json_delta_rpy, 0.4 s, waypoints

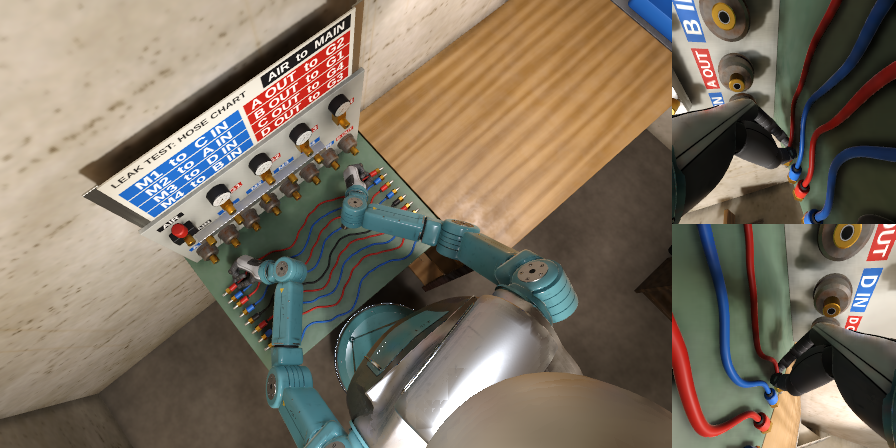R 532 -272 873, -8 -71 -70, 99 -14 2, 0, tips 15 35 124, 16 54 126, 7 44 72. L 524 235 873, -4 71 -70, -100 -8 -2, 0, tips 15 -38 124, 16 -58 125, 7 -44 73. Base. Camera 235 106 2104, 19 -16 -97, -64 -77 0

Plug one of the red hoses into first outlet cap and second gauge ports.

{"right": {"position": {"x": -1.4, "y": 0.1, "z": 26.6}, "rotation": {"roll": 0.1, "pitch": 0.4, "yaw": -0.1}, "thumb": {"thumb_x": 1.1, "thumb_y": 12.2, "thumb_z": -2.9}, "index": {"index_x": 1.9, "index_y": -13.6, "index_z": -4.9}, "middle": {"middle_x": 0.0, "middle_y": 0.0, "middle_z": -4.4}}, "left": {"position": {"x": -0.9, "y": 0.1, "z": 27.0}, "rotation": {"roll": -0.1, "pitch": 0.3, "yaw": 0.0}, "thumb": {"thumb_x": 1.5, "thumb_y": -12.7, "thumb_z": -4.2}, "index": {"index_x": 1.9, "index_y": 13.5, "index_z": -5.0}, "middle": {"middle_x": 0.0, "middle_y": 0.0, "middle_z": -4.3}}}
